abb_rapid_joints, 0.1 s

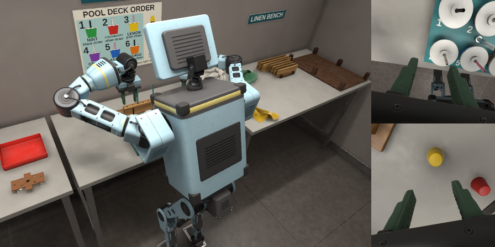R joints 116 45 -103 82 95 -82 -10, 562 -312 95, -1 -1 -100, 72 -69 0, 56. L joints 131 48 -81 126 -64 101 -105, 345 187 290, 0 -1 -100, -11 -99 1, 46. Torso joints 456. Base. Camera -671 648 1086, 59 -49 -64, -58 -81 9
T_ROB_R: MoveAbsJ [115.5,44.9,-103.4,82.2,95.0,-81.8,-9.6], vmax, fine, tool0;
T_ROB_R: g_MoveTo 56.0;
T_ROB_L: MoveAbsJ [131.1,48.2,-80.6,125.7,-63.7,100.8,-105.0], vmax, fine, tool0;
T_ROB_L: g_MoveTo 46.2;
Set_torso [456.1];
Set_base [0.0,0.0,0.0];

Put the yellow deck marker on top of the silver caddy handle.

T_ROB_R: MoveAbsJ [112.5,40.4,-104.6,75.3,94.7,-78.2,-11.7], vmax, fine, tool0;
T_ROB_L: MoveAbsJ [131.6,55.6,-81.2,127.1,-63.6,103.0,-100.8], vmax, fine, tool0;
Set_torso [457.5];
Set_base [0.0,-0.1,0.0];
